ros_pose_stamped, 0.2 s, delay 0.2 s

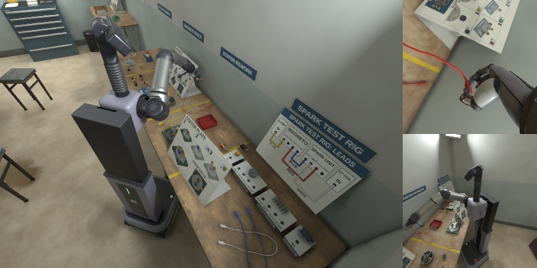R 650 -201 229, -2 -63 -78, 96 19 -18, 2, tips 15 28 90, 16 48 92, 5 37 53, -9 36 47. Base. Camera -560 -561 986, 66 18 -73, 29 -96 3
pose: {position: {x: 0.6498, y: -0.2006, z: 0.2289}, orientation: {x: 0.574, y: 0.747, z: -0.272, w: 0.195}}
gripper: {position: 0.0023}
thumb: {thumb_x: 0.0150, thumb_y: 0.0278, thumb_z: 0.0902}
index: {index_x: 0.0158, index_y: 0.0479, index_z: 0.0918}
middle: {middle_x: 0.0052, middle_y: 0.0375, middle_z: 0.0529}
ring: {ring_x: -0.0086, ring_y: 0.0360, ring_z: 0.0467}
base: {forward: 0.0000, left: 0.0000, turn_left: 0.000}

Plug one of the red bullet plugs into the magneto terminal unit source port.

pose: {position: {x: 0.6124, y: -0.1880, z: 0.3302}, orientation: {x: 0.643, y: 0.695, z: -0.295, w: 0.127}}
gripper: {position: 0.0004}
thumb: {thumb_x: 0.0171, thumb_y: 0.0428, thumb_z: 0.0820}
index: {index_x: 0.0182, index_y: 0.0340, index_z: 0.0826}
middle: {middle_x: 0.0052, middle_y: 0.0375, middle_z: 0.0528}
ring: {ring_x: -0.0086, ring_y: 0.0360, ring_z: 0.0469}
base: {forward: -0.0002, left: 0.0001, turn_left: 0.000}
